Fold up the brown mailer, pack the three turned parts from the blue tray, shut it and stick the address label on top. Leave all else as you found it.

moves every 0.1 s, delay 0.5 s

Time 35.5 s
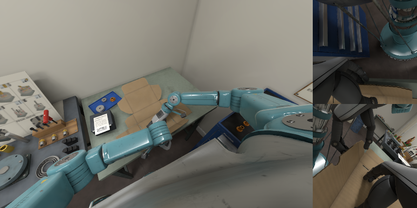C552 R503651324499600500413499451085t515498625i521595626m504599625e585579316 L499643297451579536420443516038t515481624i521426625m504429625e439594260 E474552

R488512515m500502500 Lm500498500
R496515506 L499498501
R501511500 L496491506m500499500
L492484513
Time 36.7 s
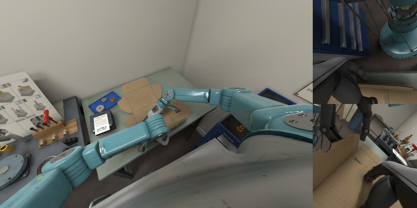C552 R496652333498600500412499452089t515494624i521599625m505598625e577581319 L495638303451579537420443517042t515481624i521426625m505423626e436588265 E474552

Rm498505502 L498502503m499504500
L500501500
L507497490
L514495478m500501500
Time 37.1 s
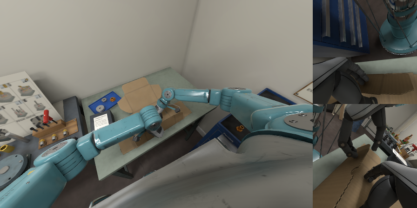C552 R496652333498600500412499452089t515494624i521599625m505598625e577581319 L490639312452579537420443517041t515481624i521426625m504424625e433586266 E474552

Rm498506501 L519500471
R503507500t500499501 L518502472500499500500i500499500m500498501
R509498503 L511490476499498499500m500497501
R517489507m498506500 L504477482498497496500t500503500i500497500m501495500
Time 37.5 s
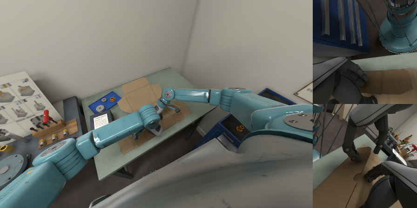C552 R496652333498600500412498452089t515495624i521599625m505598625e577581319 L490639312451579537420443517039t515481624i521426625m503427625e434586266 E474552

R526488513m499501500 L498478489497494491500i500497500m501495500e485496500
R533494516m501497499 L496487493496491488500e478496498
R536503517t500501500m502496499 L496494495496489486500t500504500i500496500m500496500e478501493
R532508516m501496499 L497497496496489485500i500497500
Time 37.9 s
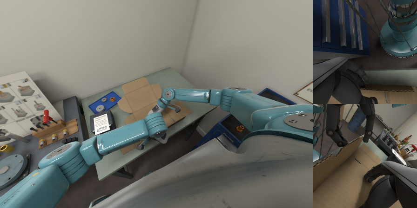C552 R497651333498600500412498452091t515494625i521599625m504600626e578580319 L497638300451579537419443516039t515481624i521426625m503428625e436589264 E474552

R519513510 L497499496496489485500t500506500i500495500m500495500
R507514504 L497500497496490485500t500503500i500498500m500498500
R500510500 L497500496495490485500t500506500i500495500m500495500
L497501496496490486500t500502500i500498500m500498500
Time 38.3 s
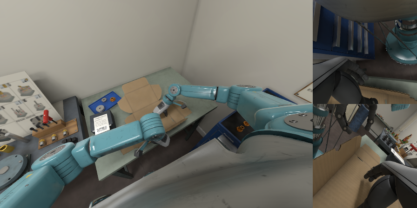C552 R509648338500600500412500452092t515494625i521599625m503602626e586576317 L497631295459587529411455510046t515484624i521423625m504422625e429588262 E474552

Rm500501501 L498501499497493491500t500506500i500494500m500494500
L499501500
Rm499501502
R500501501500500500500 L500500501500500500500
